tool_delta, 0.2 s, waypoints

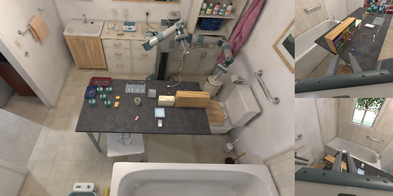R 424 974 1298, 34 43 -84, -92 0 -38, 17. L 825 1344 1291, -59 64 -50, -64 0 76, 38. Base. Camera 1592, 3 81 59, 100 -4 0

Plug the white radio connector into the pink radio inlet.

R463458535498498501483 L498499497500500500500 B500500500
